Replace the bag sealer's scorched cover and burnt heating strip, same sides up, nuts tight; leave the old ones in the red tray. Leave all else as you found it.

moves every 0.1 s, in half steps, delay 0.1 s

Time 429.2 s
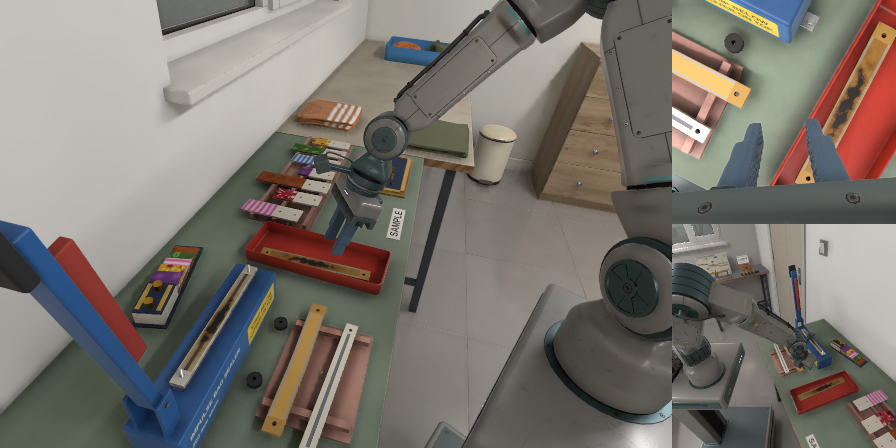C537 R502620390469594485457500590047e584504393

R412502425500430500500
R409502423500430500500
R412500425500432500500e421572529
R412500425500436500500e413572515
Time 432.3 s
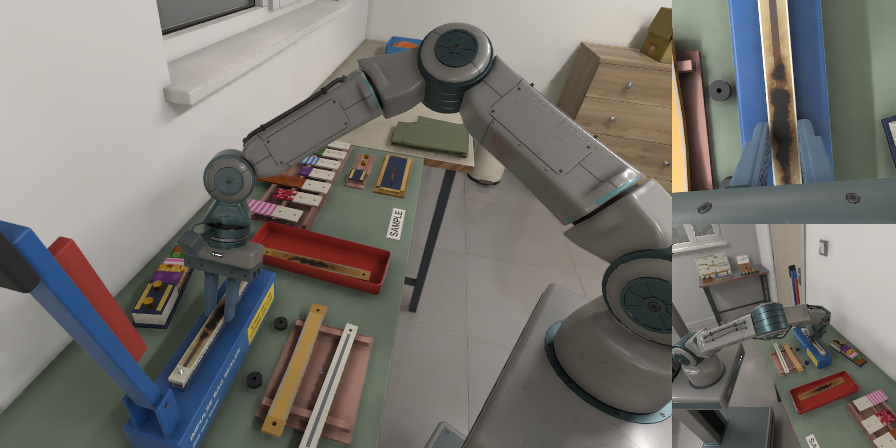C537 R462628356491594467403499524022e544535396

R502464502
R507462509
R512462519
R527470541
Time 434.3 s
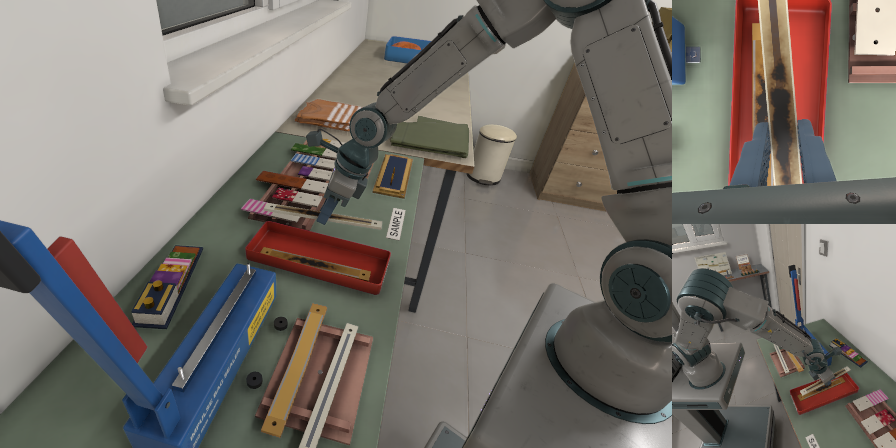C537 R502628422466594508524500597022e575507393

R505592506
R502580500
R500566498
R498548498502500500500
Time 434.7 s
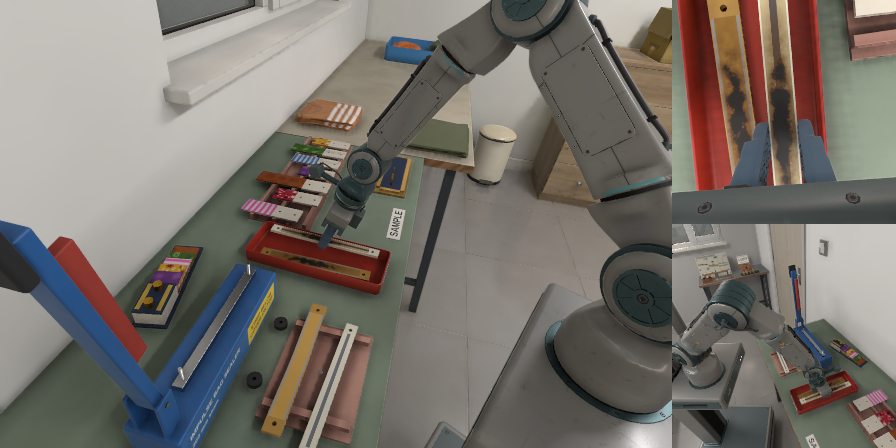C537 R503645423467594509529500596022e566516397

R500532498
R500518498
R500508500500500500510
R500500500500500500505
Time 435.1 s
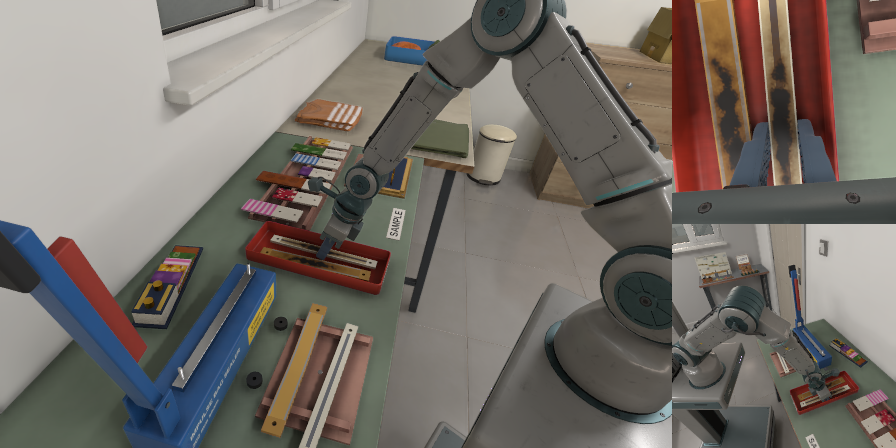C537 R503650423467594510529500596032e563519398

R502500500
hold
hold
R500500500
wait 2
R500478500
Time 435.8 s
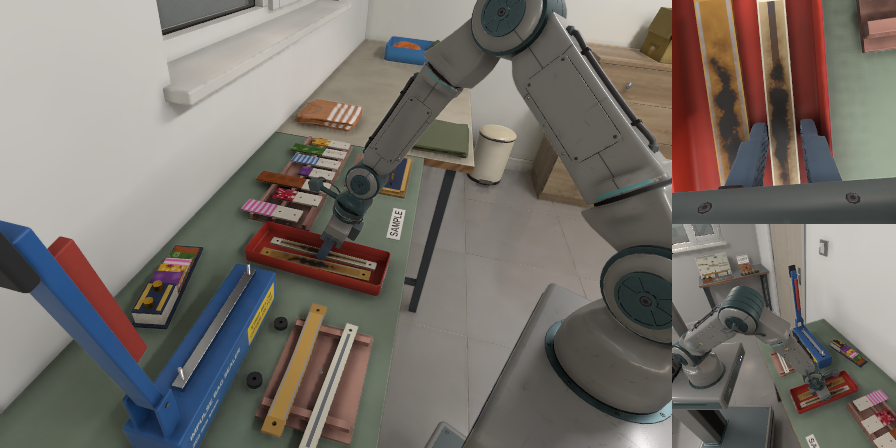C537 R503650423467594510529500596027e563519398

R500454500
R500430496500492500500
R500422484500482500500
R503428449500466500500
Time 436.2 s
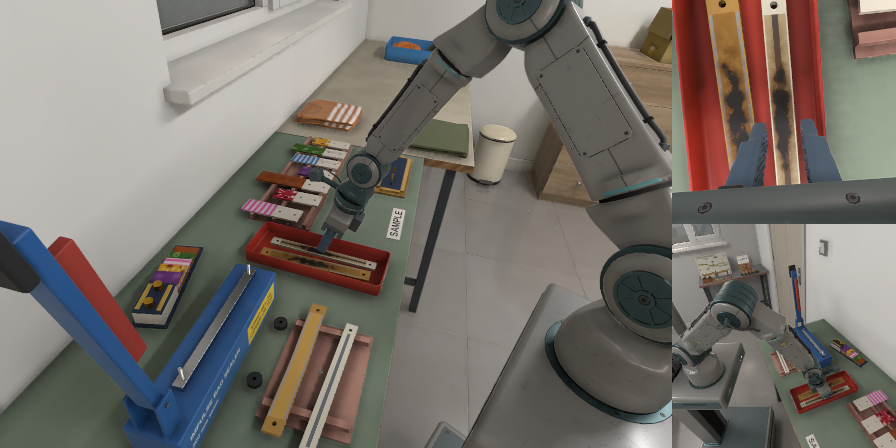C537 R503639422467594509525500597027e570512395

R504446409498452500529
R506472383498442500500
R507490375500436500500
R506500371500432500500
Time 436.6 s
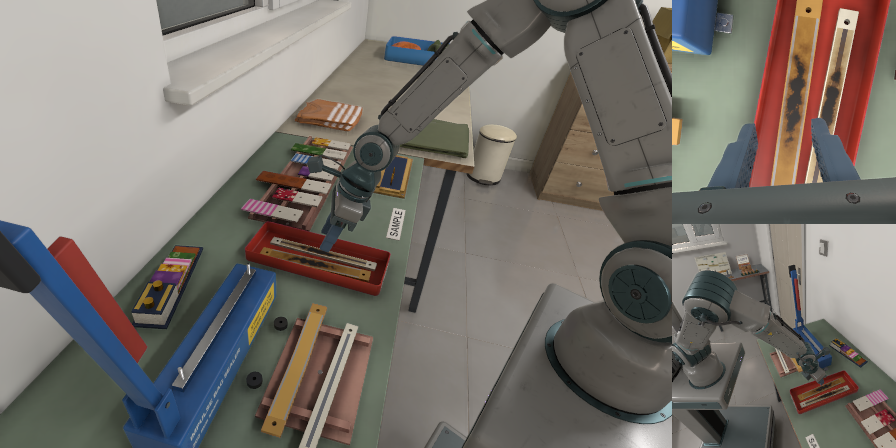C537 R504630403466594497490500600056e578506394

R508500372500430500500e512510517
R509502374498430500500e506516519
R509500376498430500500
R508500372498430500500
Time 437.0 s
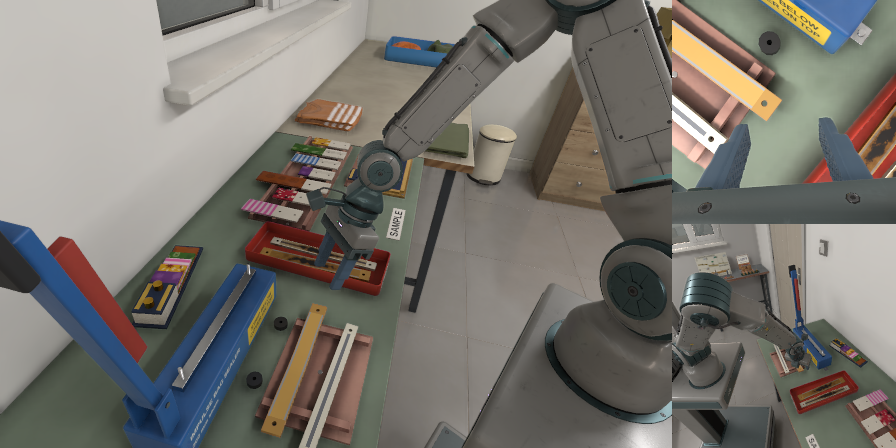C537 R506630377471594481443499582056e579508396

R510500372500432500500
R511504380500440500500
R510508390500448500500
R508522409500456498500
